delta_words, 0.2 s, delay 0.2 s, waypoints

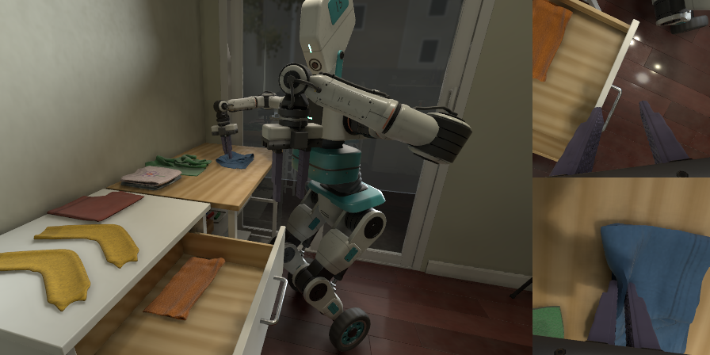R -189 377 1356, 13 99 -4, 96 -14 -24, 10. L 62 252 582, 0 100 0, 94 0 33, 50. Base. Camera 1163, 1 34 94, 100 -3 0

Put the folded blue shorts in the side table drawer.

R right 19 up 60 near 7 tipaway 0 close 5 L right 0 tipaway 0 B500500500
